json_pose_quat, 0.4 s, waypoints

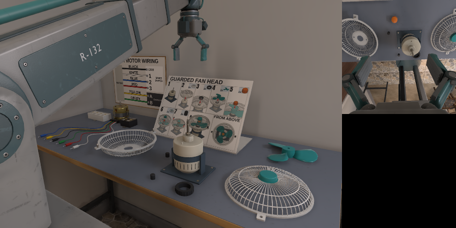R 750 133 358, 0 0 -100, 0 -100 0, 96. Base. Camera 0 -314 412, 79 56 -27, 57 -82 -2
{"arm": {"position": [0.750, 0.133, 0.358], "rotation": [0.000, 1.000, 0.000, 0.000], "gripper": 0.096}, "base": [0.000, 0.000, 0.000]}

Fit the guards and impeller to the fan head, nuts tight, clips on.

{"base": [0.000, 0.010, 0.000]}
